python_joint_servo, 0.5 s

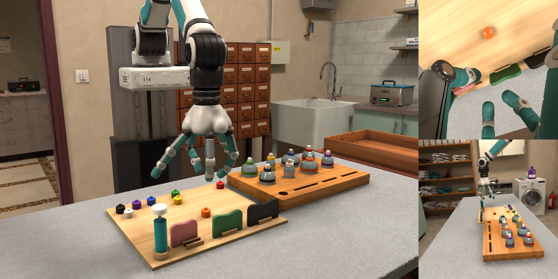R joints 7 58 71 0 51 -23, 716 -75 145, 0 0 -100, 96 28 0, 40, tips 0 -29 145, 111 -36 131, 16 22 145, -16 22 145, -111 -36 131. Torso joints 857. Base. Camera 1358 -375 382, -88 42 -23, 43 90 -1
arm.servo_j([0.116, 1.005, 1.241, 0.003, 0.897, -0.404])
arm.gripper.move(0.040)
arm.move_thumb(0.000, -0.029, 0.145)
arm.move_index(0.111, -0.036, 0.131)
arm.move_middle(0.016, 0.022, 0.145)
arm.move_ring(-0.016, 0.022, 0.145)
arm.move_little(-0.111, -0.036, 0.131)
torso.move(0.857)
base.move(0.000, 0.000, 0.000)

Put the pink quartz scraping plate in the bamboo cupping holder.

arm.servo_j([0.218, 1.249, 0.904, -0.001, 0.983, -0.379])
arm.gripper.move(0.047)
arm.move_thumb(0.000, -0.032, 0.147)
arm.move_index(0.113, -0.037, 0.129)
arm.move_middle(0.019, 0.025, 0.147)
arm.move_ring(-0.018, 0.026, 0.147)
arm.move_little(-0.113, -0.037, 0.129)
